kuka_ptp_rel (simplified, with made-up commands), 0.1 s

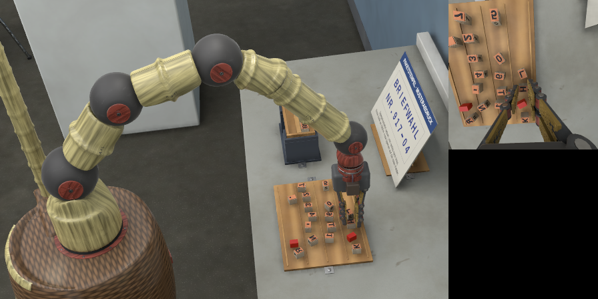R joints 13 41 28 73 0 39 101, 679 -151 37, 0 0 -100, 91 -41 0, 21. Torso joints 278. Camera 6 -1232 1385, 24 73 -64, 90 -41 -13

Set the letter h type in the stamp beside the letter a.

PTP_REL {A1 0.00, A2 -0.36, A3 -0.08, A4 0.17, A5 0.00, A6 0.27, A7 0.00}
GRIP(13.6)
